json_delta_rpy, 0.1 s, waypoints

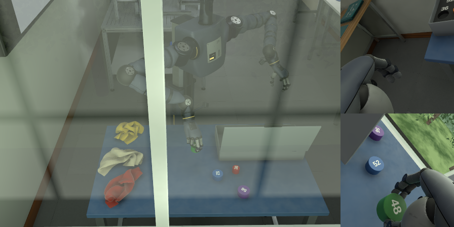R 338 -405 120, 0 0 -100, 90 -44 0, 41, tips 15 19 124, 24 75 125, 7 75 125, -10 42 56, -22 41 51. L 397 281 163, 0 0 -100, -100 1 0, 60, tips 15 -9 124, 24 -84 125, 7 -85 125, -10 -40 66, -21 -39 60. Base. Camera 1127 -1390 1272, -56 57 -60, 72 69 -2

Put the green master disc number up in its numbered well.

{"right": {"position": {"x": 27.8, "y": 94.2, "z": 7.2}, "rotation": {"roll": 0.3, "pitch": 0.2, "yaw": 6.3}, "grip": 0.27, "thumb": {"thumb_x": 1.9, "thumb_y": 21.6, "thumb_z": -5.2}, "index": {"index_x": -1.1, "index_y": -11.7, "index_z": -2.0}, "middle": {"middle_x": -0.2, "middle_y": -10.7, "middle_z": -2.9}, "ring": {"ring_x": -0.2, "ring_y": 0.2, "ring_z": -0.1}, "little": {"little_x": 0.4, "little_y": 0.0, "little_z": -0.1}}, "left": {"position": {"x": -0.1, "y": 0.3, "z": 0.7}, "rotation": {"roll": 0.1, "pitch": -0.1, "yaw": -0.2}, "thumb": {"thumb_x": 0.1, "thumb_y": 0.1, "thumb_z": 0.0}, "index": {"index_x": 0.0, "index_y": -0.2, "index_z": 0.0}, "middle": {"middle_x": 0.0, "middle_y": -0.2, "middle_z": 0.0}, "ring": {"ring_x": 0.0, "ring_y": 0.0, "ring_z": 0.1}, "little": {"little_x": 0.2, "little_y": 0.0, "little_z": 0.0}}}
